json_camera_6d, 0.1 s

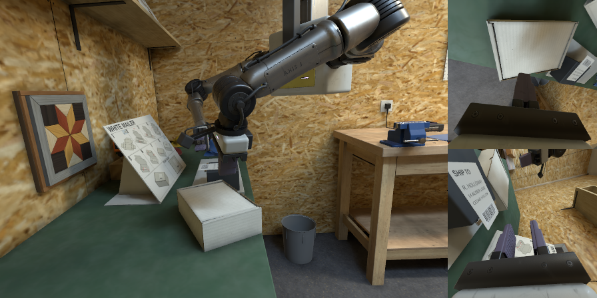R -94 -21 925, -2 27 -96, -9 -96 -27, 30. L 7 46 565, -6 85 52, -26 -52 82, 0. Base. Camera 343, -6 -97 -22
{"right": {"position": [-0.094, -0.021, 0.925], "rotation": [0.996, -0.083, -0.043, -0.091, -0.959, -0.267], "gripper": 0.030}, "left": {"position": [0.007, 0.046, 0.565], "rotation": [-0.963, 0.083, -0.255, -0.261, -0.516, 0.816], "gripper": 0.000}, "base": [0.000, 0.000, 0.000]}

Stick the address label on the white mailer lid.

{"right": {"position": [-0.093, 0.028, 0.941], "rotation": [0.998, -0.064, -0.022, -0.068, -0.970, -0.235], "gripper": 0.030}, "left": {"position": [0.015, 0.065, 0.566], "rotation": [-0.928, 0.123, -0.351, -0.363, -0.508, 0.781], "gripper": 0.000}, "base": [0.000, 0.000, 0.000]}
